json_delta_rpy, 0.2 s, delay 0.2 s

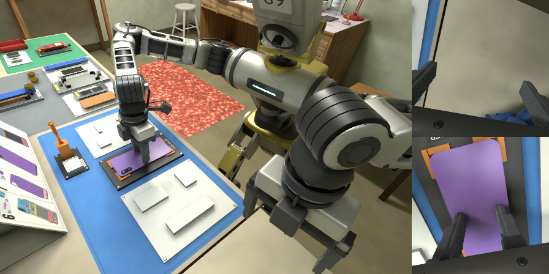R 420 -177 25, 1 0 -100, 12 99 0, 40. L 448 251 177, 0 0 -100, 0 100 0, 110. Base. Camera 661 275 523, -56 -49 -66, -68 73 4

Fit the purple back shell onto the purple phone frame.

{"right": {"position": {"x": -9.3, "y": 0.9, "z": 20.7}, "rotation": {"roll": 0.1, "pitch": 0.0, "yaw": -0.1}, "grip": 0.45}}
